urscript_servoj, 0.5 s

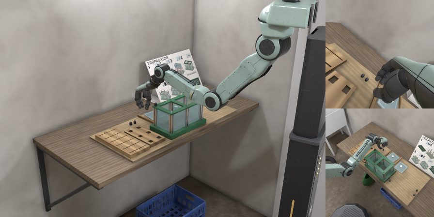R joints 9 34 74 -2 -72 3, 789 -98 989, -1 0 -100, 98 -20 -1, 21, tips 19 36 149, 31 76 150, 8 77 150, -13 48 80. Torso joints 750. Base. Camera -345 1640 1913, 46 -79 -41, -86 -50 0
servoj([0.1573, 0.5898, 1.2996, -0.0268, -1.2522, 0.0465])
rq_move(208)
set_thumb([0.019, 0.036, 0.149])
set_index([0.031, 0.076, 0.150])
set_middle([0.008, 0.077, 0.150])
set_ring([-0.013, 0.048, 0.080])
set_torso([0.750])
set_base([0.000, 0.000, 0.0000])

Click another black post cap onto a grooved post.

servoj([0.0832, 0.7336, 0.8834, -0.0675, -0.9750, 0.1103])
rq_move(205)
set_thumb([0.020, 0.036, 0.149])
set_index([0.031, 0.077, 0.150])
set_middle([0.008, 0.078, 0.150])
set_base([0.000, 0.000, -0.0001])
